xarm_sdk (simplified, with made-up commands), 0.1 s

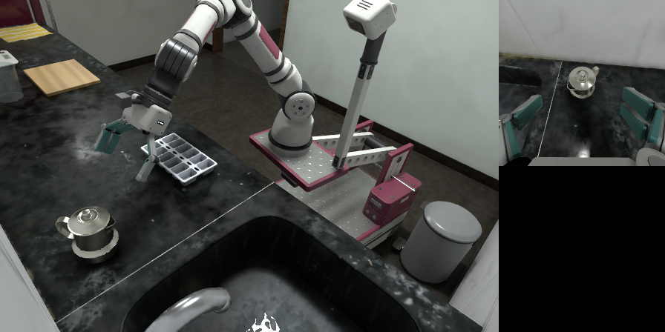R 1012 173 190, 65 17 -74, 26 -97 1, 120. Camera 1136 762 659, -48 -61 -63, -82 57 7
arm.set_servo_cartesian([1012.2, 173.5, 190.4, 179.3, -42.2, 15.4])
arm.set_gripper_position(850)

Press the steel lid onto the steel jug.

finish()
